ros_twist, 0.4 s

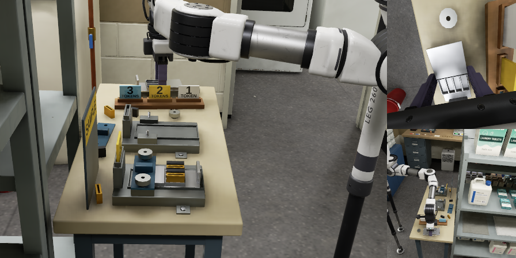R 491 -548 30, -1 0 -100, 20 98 0, 58. Base. Camera 892 637 511, -35 -83 -44, -93 37 5

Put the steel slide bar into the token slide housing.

twist: {linear: {x: 0.031, y: 0.099, z: 0.189}, angular: {x: 0.01, y: 0.00, z: 1.15}}
gripper: {position: 0.046}
cmd_vel: {linear: {x: 0.000, y: 0.000}, angular: {z: 0.000}}
